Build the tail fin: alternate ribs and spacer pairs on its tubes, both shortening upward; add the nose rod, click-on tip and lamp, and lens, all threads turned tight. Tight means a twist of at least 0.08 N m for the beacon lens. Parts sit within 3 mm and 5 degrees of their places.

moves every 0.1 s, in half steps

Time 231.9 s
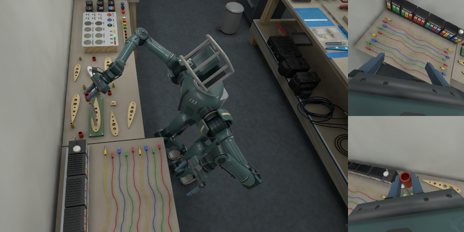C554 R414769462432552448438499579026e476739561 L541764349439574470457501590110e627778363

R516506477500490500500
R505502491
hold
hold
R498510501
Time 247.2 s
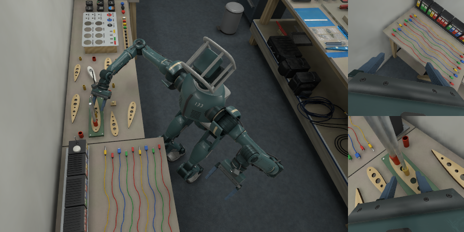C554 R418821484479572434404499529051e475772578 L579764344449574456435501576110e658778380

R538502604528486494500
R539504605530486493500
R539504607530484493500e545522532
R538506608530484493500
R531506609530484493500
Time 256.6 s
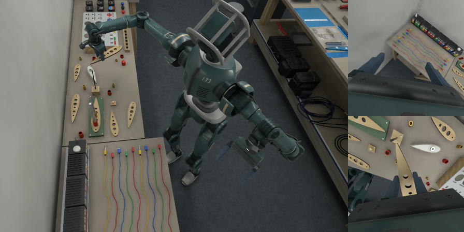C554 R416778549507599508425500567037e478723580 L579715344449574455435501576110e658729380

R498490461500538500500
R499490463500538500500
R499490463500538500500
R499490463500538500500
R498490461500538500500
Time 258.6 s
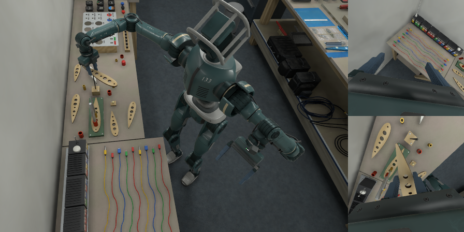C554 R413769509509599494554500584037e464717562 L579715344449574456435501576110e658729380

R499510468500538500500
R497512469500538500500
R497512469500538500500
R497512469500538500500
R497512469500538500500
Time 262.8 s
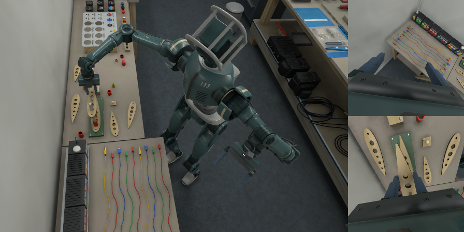C554 R412795490502600491598500520037e458729551 L579727344449574455434501576110e659741380

R500540500e500540500 L500540500e500540500
R500542500e500542500 L500544500e500544500
R500540500e500540500 L500540500e500540500
R500538500e500540500 L500538500e500538500
R500540500e500540500 L500538500e500540500
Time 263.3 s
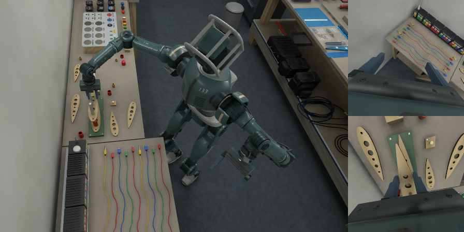C554 R411806490502600491598500520037e458740551 L579738344449574455435501576110e659751380

R500534500e500536500 L500534500e499536498
R500538500e500538500 L500538500e500540500
R502534499e500536500 L500536500e500536500
R500534500e500534500 L500534500e500534500
R500534500e500536500 L501534502e500534500
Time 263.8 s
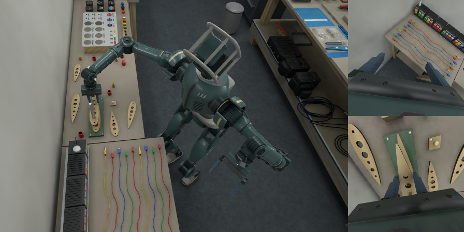C554 R412815490502600491598500520037e458749551 L579748344449574455435501576110e659761380

R500532500e500536500 L500532500e499534498
R500524500e501534502 L500524500e496528495
R500510500 L500512500
hold
hold
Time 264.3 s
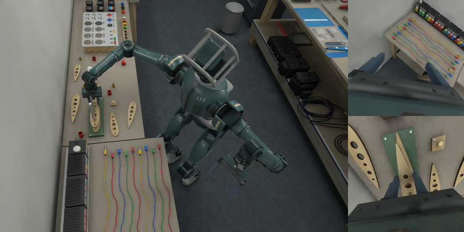C554 R411820490502600491598500520037e458756551 L579752344449574455435501576110e658767380

hold
hold
R500502500500502500514
hold
hold
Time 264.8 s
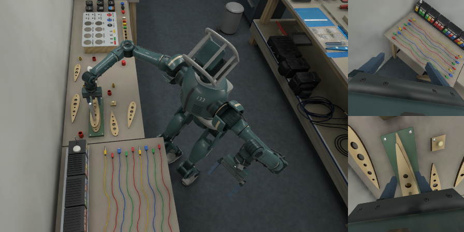C554 R411820490502600491598500519051e458756551 L579753344449574455435501576110e658767380

hold
R500498500500498500491
R501476502500496500500
R500454504501492502500
R499456512503482503500
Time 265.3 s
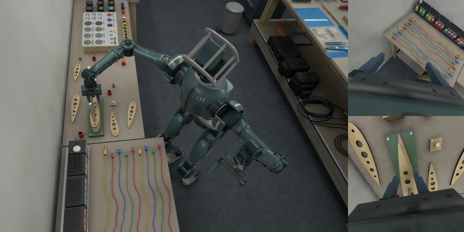C554 R412814491501600492597501524042e459755552 L579753344449574455435501576110e658767380

R497472517509470505500
R494482520510464507500
R494484520510464507500
R495484522508464507500
R496484520508464507500
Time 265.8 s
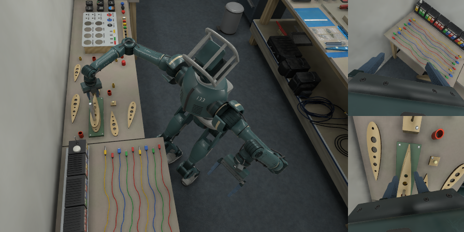C554 R410809496497600500584503554042e459753553 L579753344449574456435501576110e658767380

R495484522510462507500
R494484520510462507500
R494484520510462507500
R494484520508464507500
R494484520508464507500
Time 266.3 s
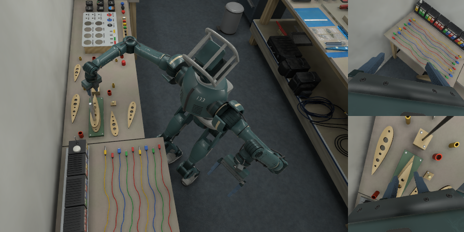C554 R409805502489599505561503579042e461752557 L579753344449574456435501576110e658767380

R494484520508464507500
R496482515508464507500
R495482509506464508500
R495480502505462511500
R496480495502464510500
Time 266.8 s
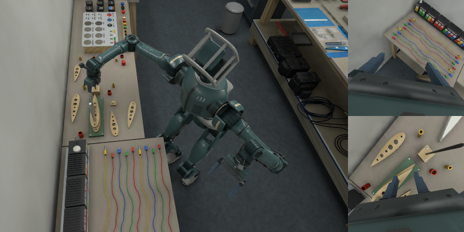C554 R407800504479598505530501596042e463752561 L579753344449574455435501576110e658767380

R497478488500464511500
R497478484500464511500
R498476481499464512500
R497476479498464510500
R498476481498464510500e505494506
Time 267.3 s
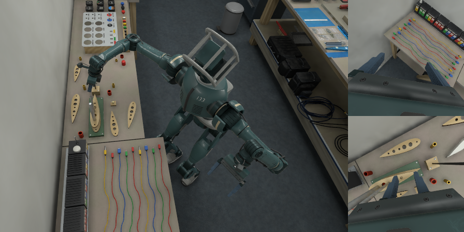C554 R406794500469595496496503600042e464752563 L579753344449574455435501576110e658767380

R500480480498464510500e505496506
R499486487499476507500e505496506
hold
hold
hold
hold
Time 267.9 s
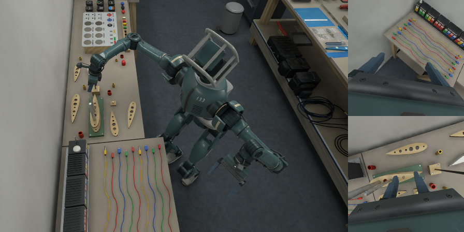C554 R406791498467594490482504598042e465751564 L579753344449574455435501576110e658767379

R500490491498486505500
R501480482498470510500
R499474478499462512500
R499476478499462512500
R499476478498464510500
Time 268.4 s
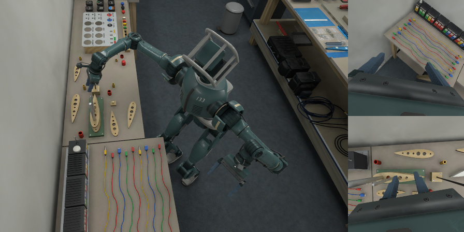C554 R406787493463591480458502591042e466752565 L579753344449574455435501576110e658767380

R501476478496464511500
R501476478496464511500
R502476479495464509500
R502476479493464508500
R503476477490462507500
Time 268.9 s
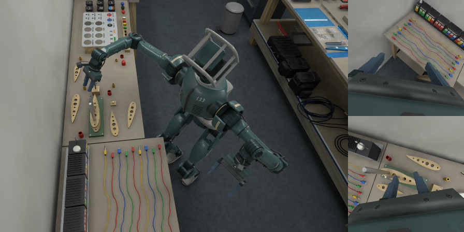C554 R407780488465586464430501572042e467752567 L579753344449574456435501576110e658767380

R503476477489462505500
R505476476491464504500
R505476478491464504500
R505476478488462503500
R505476478488464503500
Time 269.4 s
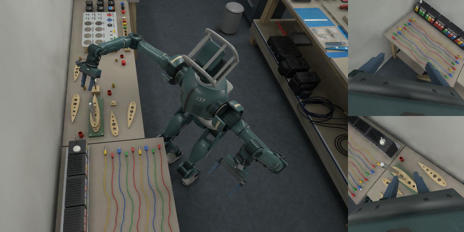C554 R408774482477581446410504544042e466752566 L580753344449574455435501576110e658767380

R505476478489464505500
R506476480489464505500
R506476480488462503500e489490481
R506476480490462502500e490486478
R506476480491462504500
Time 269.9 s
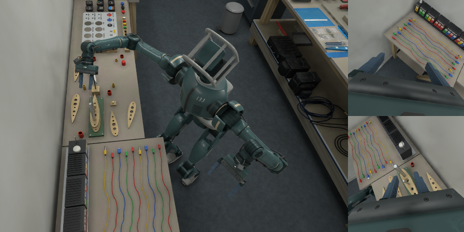C554 R409767476496574433401504510042e464750561 L579753344449574455435501576110e658767380

R506476480489464505500
R507478481489466505500
R507482486491472504500
R504488489495480502500
R501492493497490499500
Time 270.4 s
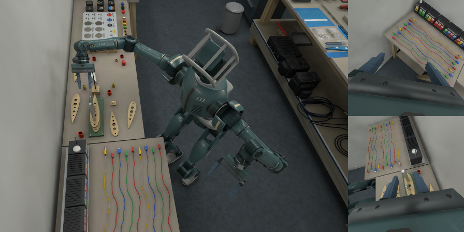C554 R411762472513568428402500482042e460748554 L579753344449574455435501576110e658767380

hold
hold
hold
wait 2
R499502503
hold
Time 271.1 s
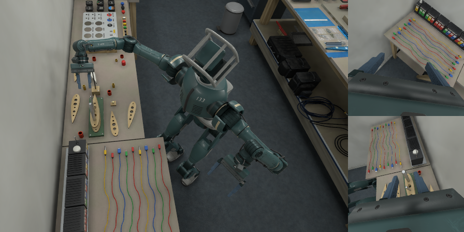C554 R411762472514568428402500481042e460748553 L579753344449574455435501576110e658767380

hold
hold
B500498504
B499492517
B499483535
B499475551
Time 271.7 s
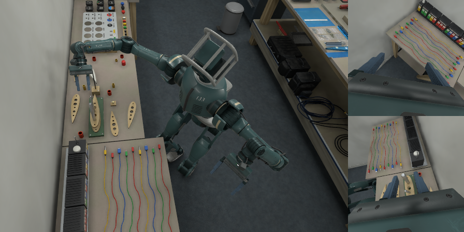C554 R410762466518568429403500476042e455748550 L585753346451574453431500572110e661767386

B499471560
B499471561
B499475553
B499481541
B499489523
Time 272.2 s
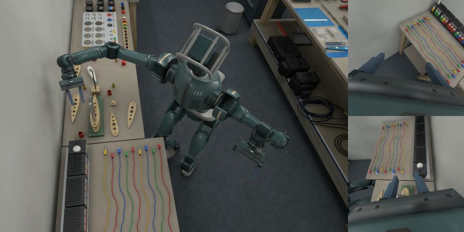C554 R408762444532568434410500457042e436748534 L603753361462574444418501557110e671767415

hold
hold
hold
hold
hold
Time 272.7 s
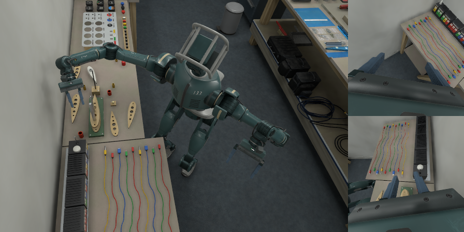C554 R409762442532568434410500456042e435748533 L605753362463574444417501556110e671767417

R496528500
R490558498
R486588498
R483604497
R483612497
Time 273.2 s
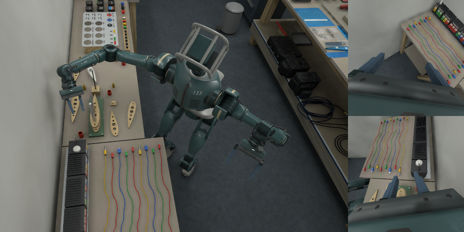C554 R406778442532568434410500456042e434754535 L605753362463574444417501556110e671767417

R481616497
R481616497
R483612497e498528486
R483612497e499530478
R483608497e498534470
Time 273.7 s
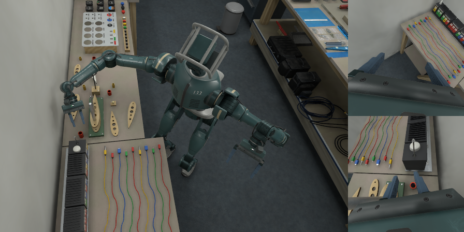C554 R401809441533568434410500456042e434763531 L605753362463574444417501556110e671767417

R486590498
R490564498501500502500
R496532500
R498510501
hold
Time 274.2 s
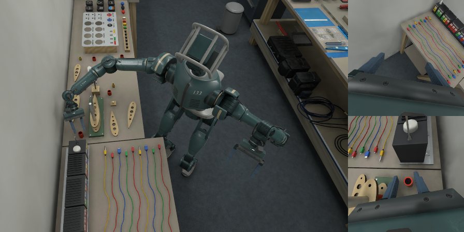C554 R399823440532568434410500456042e434768527 L605753362463574444417501556110e671767417

hold
hold
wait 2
R502498499
hold
hold
